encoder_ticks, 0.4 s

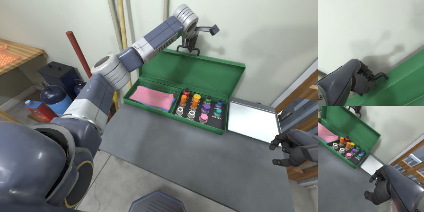R joints 78 67 -58 136 71 -97 40, 363 -235 203, -1 10 -100, 100 8 0, 16, tips 15 25 124, 15 69 125, 6 44 74, -10 40 66, -21 39 60. L joints 14 89 -64 48 44 -63 32, 767 121 266, 26 0 -97, -97 1 -26, 0, tips 15 -39 124, 20 -53 125, 4 -52 125, -13 -56 122, -28 -53 110. Torso joints 612. Base. Head 22 50. Camera 107 28 589, 59 24 -77, 38 -93 0
2935,2807,1385,3590,2860,940,2506,16,15,25,124,15,69,125,6,44,74,-10,40,66,-21,39,60,2206,3058,1325,2598,2547,1327,2417,0,15,-39,124,20,-53,125,4,-52,125,-13,-56,122,-28,-53,110,612,0,0,2048,2299,2617

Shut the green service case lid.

2936,2806,1385,3592,2860,940,2506,16,15,26,124,15,68,125,6,44,74,-10,41,66,-21,39,59,2249,3041,1326,2702,2523,1297,2467,0,18,-61,115,20,-44,121,4,-47,122,-12,-54,121,-27,-50,109,612,0,0,2048,2299,2617
